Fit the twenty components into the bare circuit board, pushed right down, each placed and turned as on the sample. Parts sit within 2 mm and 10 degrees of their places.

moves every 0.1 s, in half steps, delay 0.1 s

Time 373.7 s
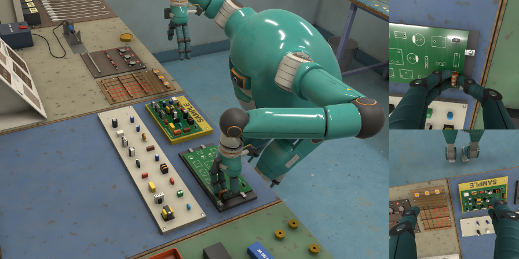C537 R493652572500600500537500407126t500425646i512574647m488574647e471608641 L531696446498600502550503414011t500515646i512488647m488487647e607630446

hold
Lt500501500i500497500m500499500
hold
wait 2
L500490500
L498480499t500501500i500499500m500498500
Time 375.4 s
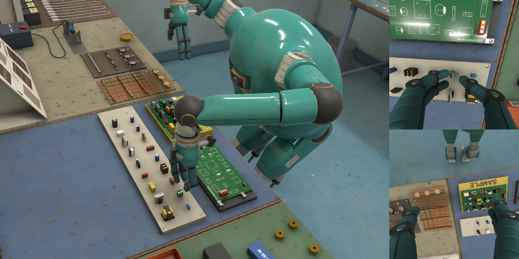C537 R493652572500600500537500407126t500425646i512574647m488574647e471608641 L503689445498600503547504412018t500518646i512483647m488483647e580621445

L496530500
L500522500
L500514500500502500500
L500508500
hold
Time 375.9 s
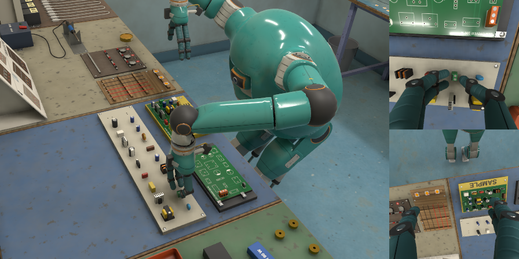C537 R493652572500600500537500407126t500425646i512574647m488574647e471608641 L502695445498600503546504411018t500518646i512483647m488483647e577622445

hold
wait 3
L501506498
L501512498t500495500i500505500m500504500
L501512498i500506500m500505500
L500508500t500495500i500506500m500505500
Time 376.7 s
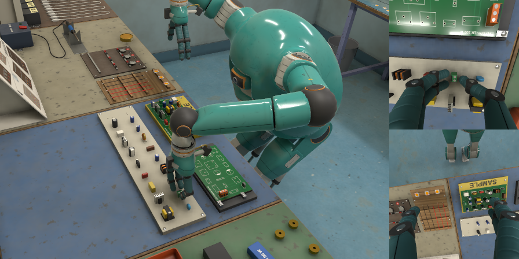C537 R493652572500600500537500407126t500425646i512574647m488574647e471608641 L502696445498600503546504411016t500517646i512484647m488484647e576623445

Lt500495500i500506500m500505500
Lt500499500i500501500m500505500
Lt500498499i500503499m500501499
Lt500496498i500504498m500502499
hold
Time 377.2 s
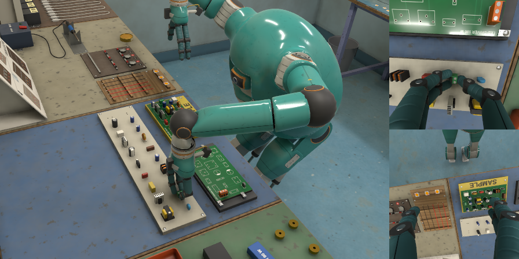C537 R493652572500600500537500407126t500425646i512574647m488574647e471608641 L502697445498600503546504411008t500513646i512488647m488488647e576623445

Lm500502499
hold
L500490500
L502480501
L502466505
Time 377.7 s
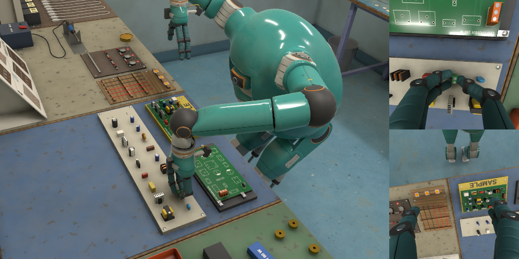C537 R493652572500600500537500407126t500425646i512574647m488574647e471608641 L502696445498600503546504411007t500513646i512489647m488488647e576623445

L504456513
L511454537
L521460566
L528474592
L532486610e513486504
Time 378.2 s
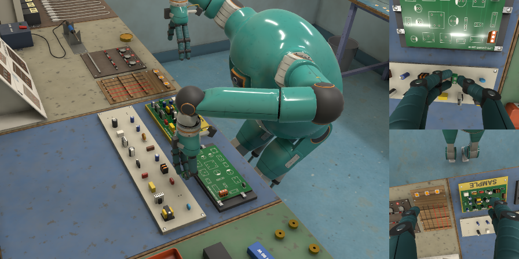C537 R493652572500600500537500407126t500425646i512574647m488574647e471608641 L505685455497600503546504411007t500513646i512489647m488488647e580621445

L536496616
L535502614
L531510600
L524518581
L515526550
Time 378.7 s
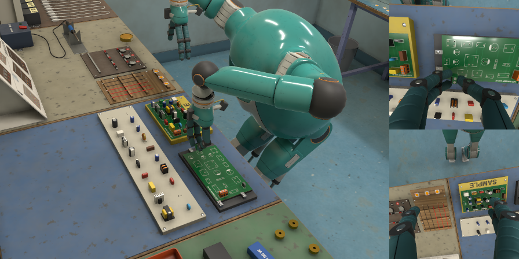C537 R494652572500600500537500407126t500425646i512574647m488574647e471608641 L514686484497600503546504411007t500513646i512489647m488488647e581618446

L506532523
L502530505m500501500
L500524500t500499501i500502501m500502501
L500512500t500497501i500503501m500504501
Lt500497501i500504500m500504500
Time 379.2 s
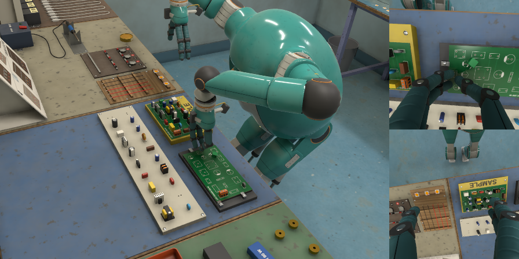C537 R493652572500600500537500407126t500425646i512574647m488574647e471608641 L516693489498600503546504411000t500509645i512492647m488491647e578619446

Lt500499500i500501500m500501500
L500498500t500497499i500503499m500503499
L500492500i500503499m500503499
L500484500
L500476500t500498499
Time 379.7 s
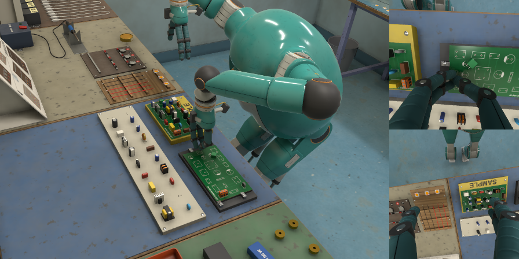C537 R493652572500600500537500407126t500425646i512574647m488574647e471608641 L516691489498600504546504411000t500506645i512496646m488495646e578619446

L500470500
L501470498500504500500t500503500i500497500m500497500
L505474498500512500500t500510500i500490500m500490500
L513484496498530499500t500513500i500486500m500487500
L521492493496550500500t500510501
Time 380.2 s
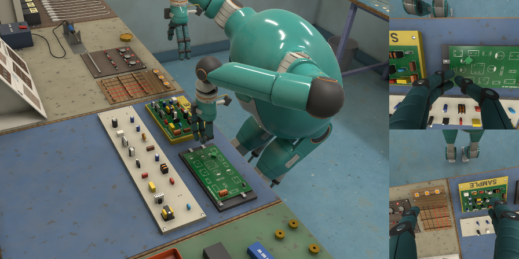C537 R493652572500600500537500407126t500425646i512574647m488574647e471608641 L517684488498600504540504408004t500512645i512491646m488490646e580618446

L527498491497566501500
L530500488497576501500
L533500487496580500500t500501500
L530500488496574498500
L524502492496560498500
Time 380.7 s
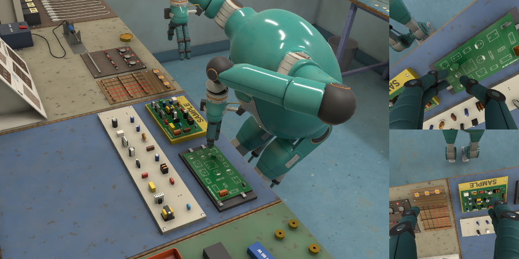C537 R494652572500600500537500407126t500425646i512574647m488574647e471608641 L524684486499600501477501403020t500519646i512482646m488482646e587621445

L517508493498542499500
L509514496498522499500
L503518499500508500500
L500522500
L500522500
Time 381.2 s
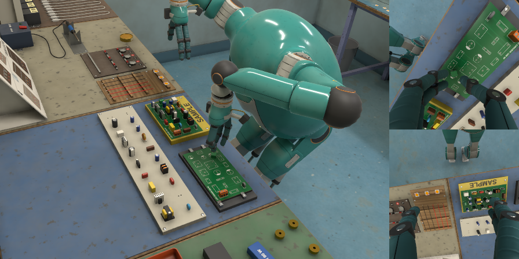C537 R493652572500600500537500407126t500425646i512574647m488574647e471608641 L527687484499600500452500412020t500519646i512482646m488482646e591623445

L500518500
L500512500
L500508500
hold
hold
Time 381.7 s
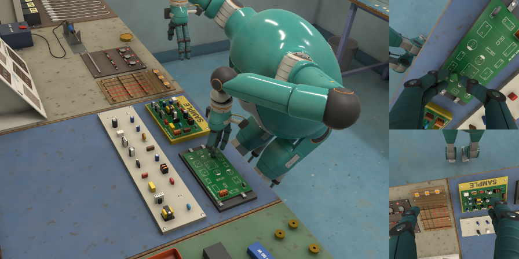C537 R493652572500600500537500407126t500425646i512574647m488574647e471608641 L527691484499600500452500412021t500519646i512482646m488482646e590623445

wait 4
L500506500500506500500
L500512500500512500500
L501516498501516498500
L501516498501516498500
L501514498500510500500e496496503
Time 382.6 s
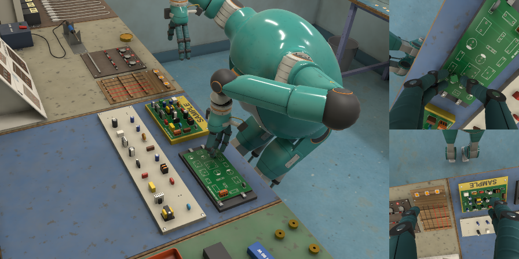C537 R493652572500600500537500407126t500425646i512574647m488574647e471608641 L527693484500600500446500416021t500519646i512482646m488482646e590624444

L500512500
L500508500
L500506500
L500504500
hold
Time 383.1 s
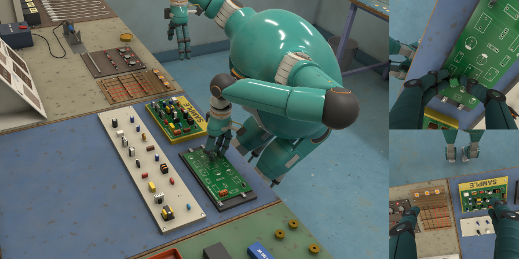C537 R493652572500600500537500407126t500425646i512574647m488574647e471608641 L527696484500600500442500419021t500519646i512482646m488482646e589623444

hold
Lt500496500i500504500m500503500
L500500500t500495500m500504500
Lt500495500i500504500
Lt500496500i500504500m500504500
Lt500497499i500502500m500501500
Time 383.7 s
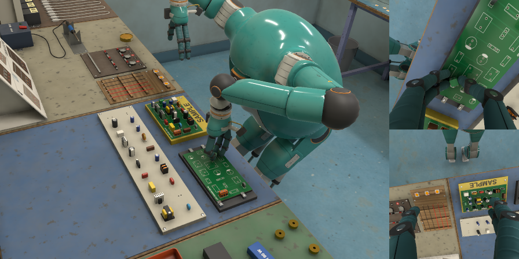C537 R493652572500600500537500407126t500425646i512574647m488574647e471608641 L527696484500600500442500418013t500515646i512485646m488485646e589623444

Lt500497499i500502500m500502500
Lt500496498i500502499m500503499
Lt500497499
hold
hold
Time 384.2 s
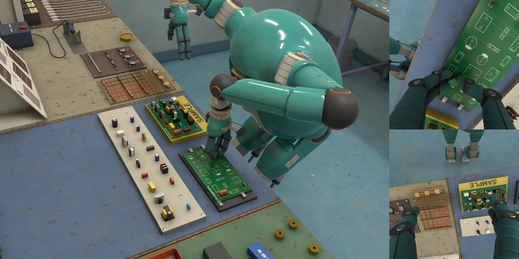C537 R493652572500600500537500407126t500425646i512574647m488574647e471608641 L527696484500600500442500418008t500513645i512488646m488486647e589623444

L500490500
L500478500
L500466500
L500458500
L496456498
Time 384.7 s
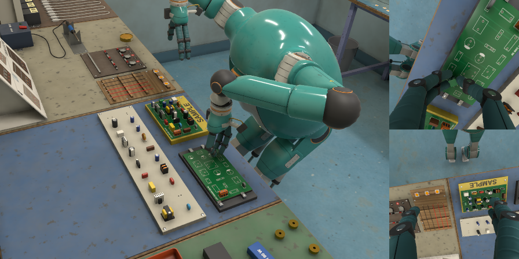C537 R493652572500600500537500407126t500425646i512574647m488574647e471608641 L527692484500600500442500418008t500513645i512489645m488486646e590623445

L487460496500504500500
L458474490500510500500
L428488482500514500500
L401496475500520500500e419474511
L385500470500524500500e404476517
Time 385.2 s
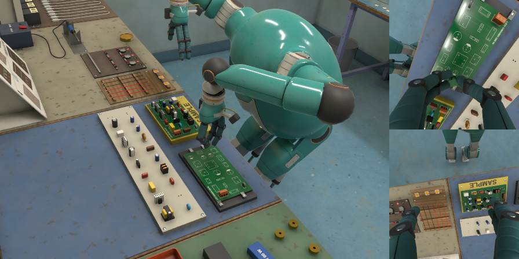C537 R494652572500600500537500407126t500425646i512574647m488574647e471608641 L519683482500600500437500422008t500513645i512489645m488486646e584620445

L377500468500526500500e400482522
L375502469500526500500e397492527
L375500469499526502500e399498532
L376500467499526502500
L376500467499526502500
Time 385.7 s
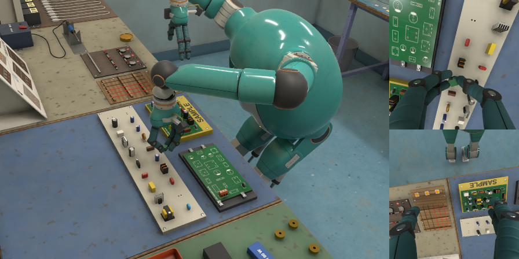C537 R493652572500600500537500407126t500425646i512574647m488574647e471608641 L487683474501600501421501439008t500513645i512489645m488486646e557616452

L379502469499524502500
L391502472499522502500
L405502475499520502500
L417502479498518504500
L431504481498514504500
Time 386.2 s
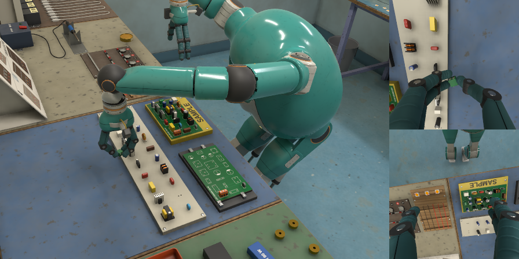C537 R493652572500600500537500407126t500425646i512574647m488574647e471608641 L457683466501600501410501457008t500513645i512489645m488486646e531623466

L445508484497512501500
L464520491
L482536496499502502500
L496546496
L499548497
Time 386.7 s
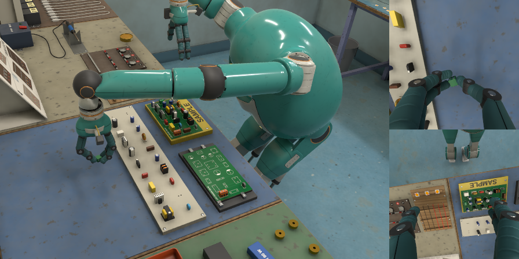C537 R493652572500600500537500407126t500425646i512574647m488574647e471608641 L444687463500600500406500465008t500513645i512489645m488486646e517632480

L500542500500500500500
L499534502
L500522500
L500512500
hold
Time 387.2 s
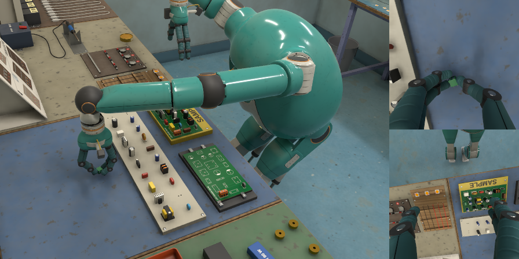C537 R493652572500600500537500407126t500425646i512574647m488574647e471608641 L444698463500600500406500465008t500513645i512489645m488486646e517637478

hold
hold
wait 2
L500506500
L500510500
L500512500
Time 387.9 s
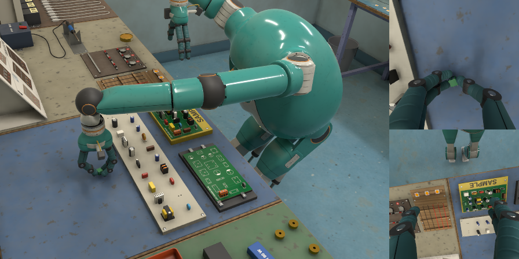C537 R493652572500600500537500407126t500425646i512574647m488574647e471608641 L444699463500600500406500465008t500513645i512489645m488486646e517637478

L500510500
L500510500
L500506500t500499500
Lm500501500
Lt500501500i500499500m500499500
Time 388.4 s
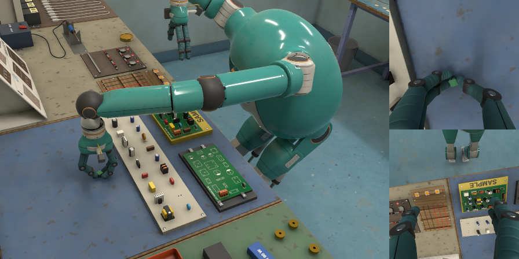C537 R493652572500600500537500407126t500425646i512574647m488574647e471608641 L444701463500600500406500465008t500513645i512489645m488486646e517638478

Lt500502500i500497500m500497500
Lt500504500i500496500m500496500
Lt500504500m500496500
Li500498500m500498500
Lt500502500
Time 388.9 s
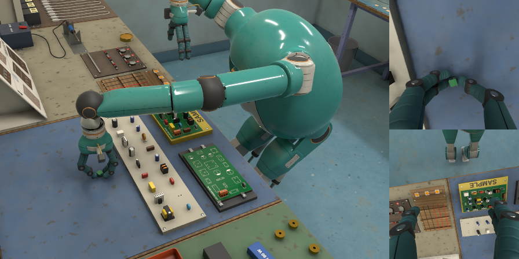C537 R494652572500600500537500407126t500425646i512574647m488574647e471608641 L444701463500600500406500465016t500517645i512485645m488481646e517638478

Lt500502500
hold
Lt500501500
Lt500499500
Lt500499500
hold
L500498500
L500492500
L500484500t500501500i500499500
L500478500i500498501
L500474500t500502500i500498501
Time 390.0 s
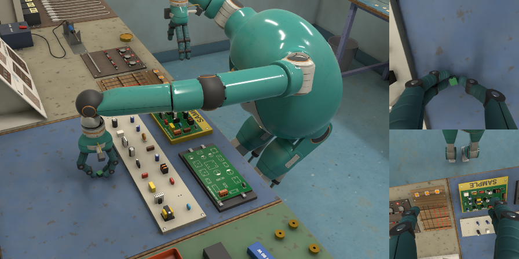C537 R493652572500600500537500407126t500425646i512574647m488574647e471608641 L444699463500600500406500465017t500518645i512484646m488481646e517637478

L500474500i500498501
L500478500
L500484500
L500490500
hold
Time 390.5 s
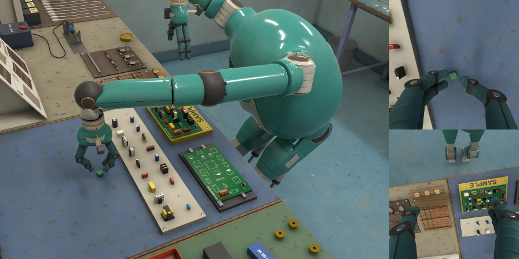C537 R493652572500600500537500407126t500425646i512574647m488574647e471608641 L444693463500600500406500465020t500520645i512482647m488481646e517635478

hold
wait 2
L500488500
L500474500
L500456500
L500446500
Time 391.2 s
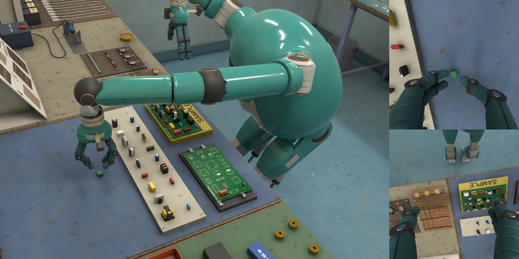C537 R493652572500600500537500407126t500425646i512574647m488574647e471608641 L444690463500600500406500465020t500520645i512482647m488481646e517634479

L500444500500498500500
L500450500502492501500
L500468500508476506500
L502484501513458509500
L504494497520440510500
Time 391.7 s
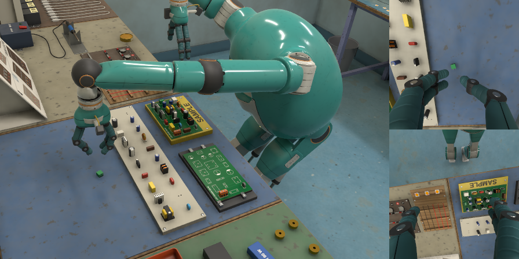C537 R493652572500600500537500407126t500425646i512574647m488574647e471608641 L444677463498600502409499458020t500520645i512482647m488481646e517629482

L504498497526430511500e542486447
L504502497529426510500
L504500497532426507500
L503502499537428503500
L503500499538428501500
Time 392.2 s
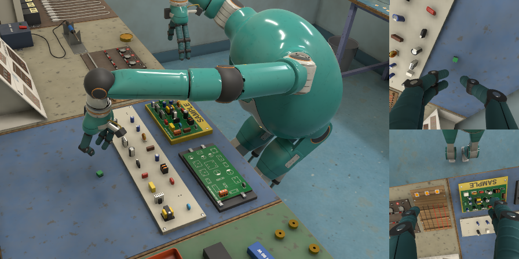C537 R494652572500600500537500407126t500425646i512574647m488574647e471608641 L445677463482596519451508413020t500520645i512482647m488481646e527626468

L503500499539430497500
L503500499543432495500
L503502499546434494500
L503502499547434490500
L504502497549438487500
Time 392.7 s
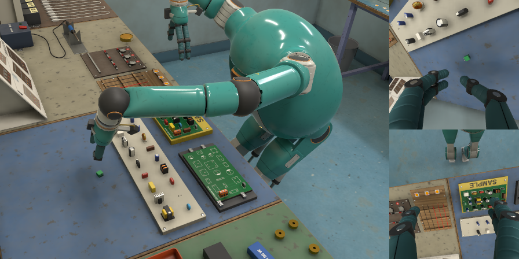C537 R493652572500600500537500407126t500425646i512574647m488574647e471608641 L445677463466586538512544411020t500520645i512482647m488481646e537629459

L503502499552440486500
L503502499553442484500
L503502499556446481500
L503502499557448479500
L503502499559450476500
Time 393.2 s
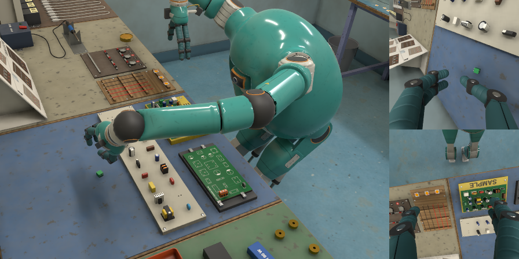C537 R494652572500600500537500407126t500425646i512574647m488574647e471608641 L445677463452570553558571460021t500520645i512482647m488481646e545633452

L503502499562454475500e519514489
L502502501564458474500
L501502498563462473500
L501502498561466472500
L502504501552474477500
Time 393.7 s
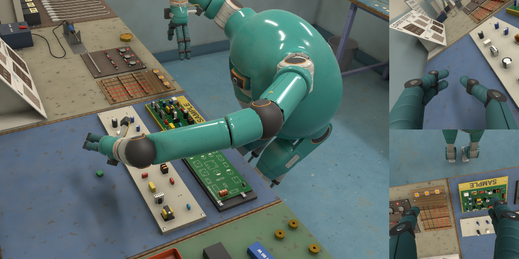C537 R493652572500600500537500407126t500425646i512574647m488574647e471608641 L445677463441549564578557528021t500520645i512482647m488481646e550638449

L502504501538482483500
L500506500521490490500
L500512500
L500514500502500501500
L500512500
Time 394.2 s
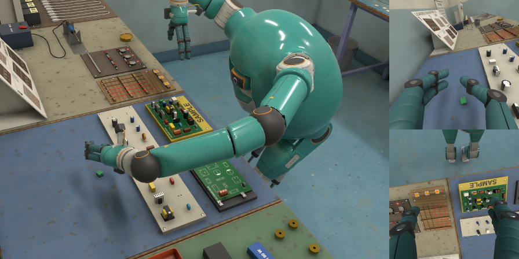C537 R493652572500600500537500407126t500425646i512574647m488574647e471608641 L446678464437538568578534553021t500520645i512482647m488481646e551641448

L500510500
L499508502
hold
L500502500
hold
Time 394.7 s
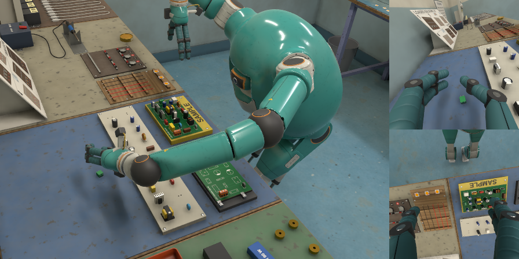C537 R493652572500600500537500407126t500425646i512574647m488574647e471608641 L446681464437537568578534553021t500520645i512482647m488481646e551643448

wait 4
L500502500
L500506500
L500512500
L500520500
L500534500
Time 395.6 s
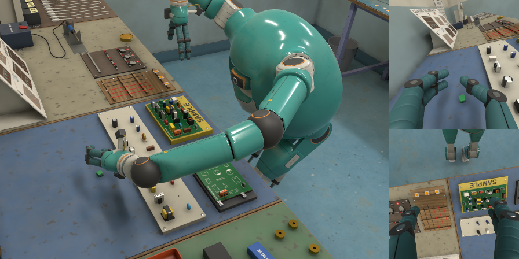C537 R493652572500600500537500407126t500425646i512574647m488574647e471608641 L446683464437537568578534553021t500520645i512482647m488481646e551643448

L500544500
L500544500
L500540500
L500532500
L500524500
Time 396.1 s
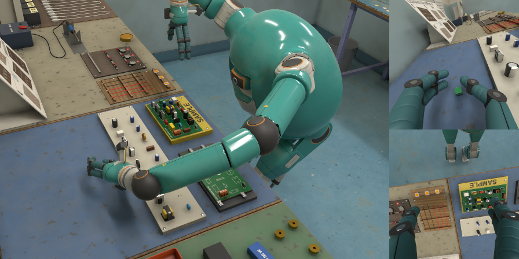C537 R493652572500600500537500407126t500425646i512574647m488574647e471608641 L446693464437537568578534553021t500520645i512482647m488481646e549649448

L500514500
L500506500
L500502500
hold
hold
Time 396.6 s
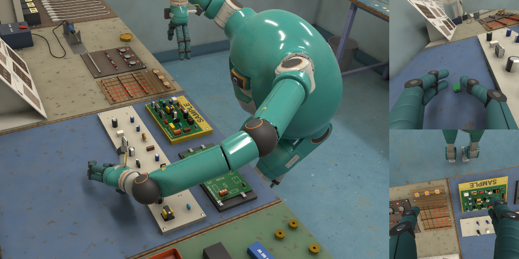C537 R493652572500600500537500407126t500425646i512574647m488574647e471608641 L446696464437537568578534553021t500520645i512482647m488481646e549651449

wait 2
L500506500
L500512500501498498500
L500516500
L501516498
L500516500498500499500
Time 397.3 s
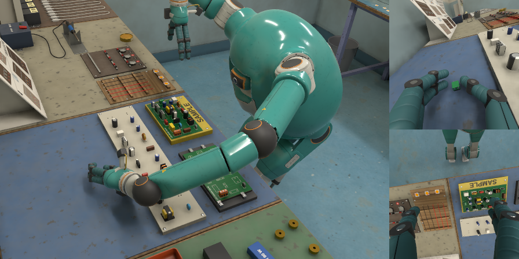C537 R493652572500600500537500407126t500425646i512574647m488574647e471608641 L446698464437538568577533554021t500520645i512482647m488481646e549652449

L500514500
L500510500
L501506498
hold
Lt500500501
Lt500497501i500504500m500504500
Lt500496500i500505500m500505500
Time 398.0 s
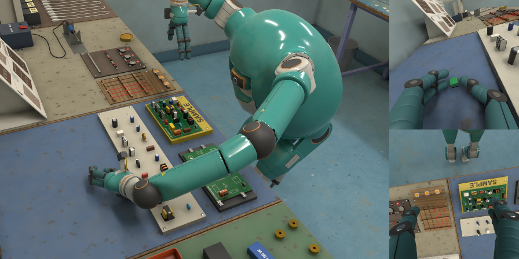C537 R494652572500600500537500407126t500425646i512574647m488574647e471608641 L446701464437538568578533554020t500519645i512482647m488481646e548653449

Lt500495500i500505500m500505500
L498502499t500499500i500501500m500501500
Lt500496499i500502499m500502499
Li500502499
Lm500502499
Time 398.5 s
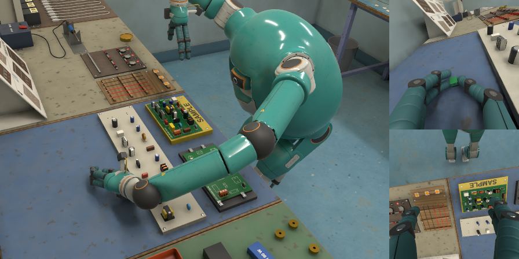C537 R494652572500600500537500407126t500425646i512574647m488574647e471608641 L446701463437538568578533554011t500515645i512487646m488486646e548654449

hold
Li500501500m500503500
hold
hold
L500486500i500501500m500503499
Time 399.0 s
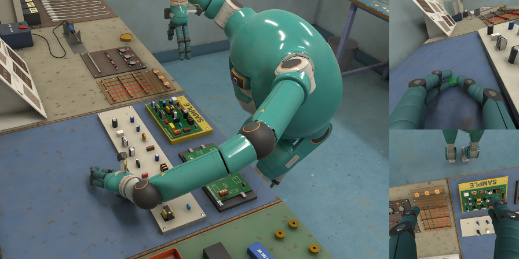C537 R494652572500600500537500407126t500425646i512574647m488574647e471608641 L446701463437538567578533554009t500513645i512489646m488486647e548654449

L500468500
L500446500
L502434501
L502432501497502501500
L505440498493504505500
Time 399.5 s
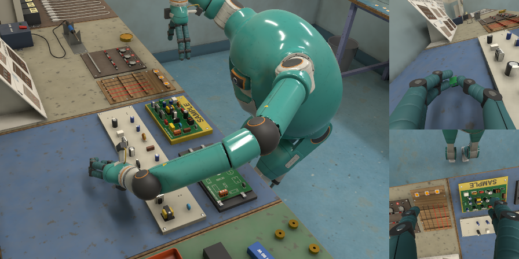C537 R493652572500600500537500407126t500425646i512574647m488574647e471608641 L446691463437538567577533554008t500513645i512490646m488486647e550648448

L514458494479510512500
L527478491462520522500
L538492487450530529500
L543496486441536533500e531474491
L546498485437542536500e535472493
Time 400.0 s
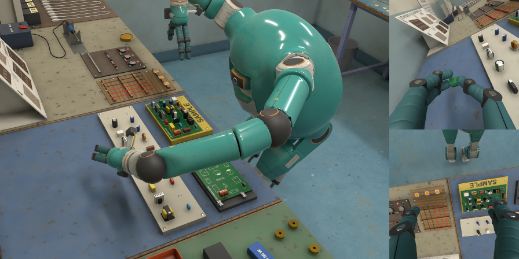C537 R493652572500600500537500407126t500425646i512574647m488574647e471608641 L451682461440546565577556531008t500513645i512490646m488486647e556640446

L546498483437544533500
L546500483439548532500
L546498485440550530500
L546498485443554530500
L546496485444556528500
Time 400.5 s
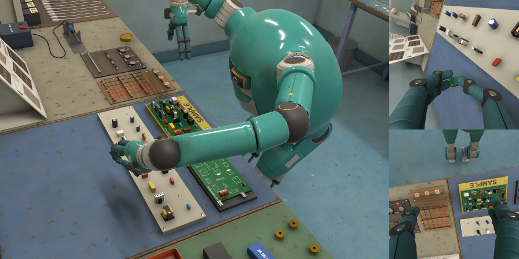C537 R493652572500600500537500407126t500425646i512574647m488574647e471608641 L464682457449564557553576463008t500513645i512490646m488486647e565634444

L546500485446558527500
L546500485447562525500
L546500485449564522500
L546498485452566521500
L546498485455568518500
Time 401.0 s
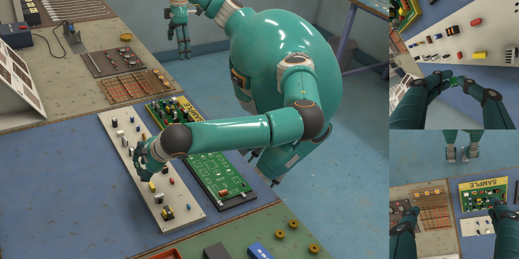C537 R493652572500600500537500407126t500425646i512574647m488574647e471608641 L476682452460579546501551414008t500513645i512490646m488486647e572632443

L546498485456568516500
L546498485459570515500e520486501
L546498485460574513500
L546500485463576511500
L546500485465576507500
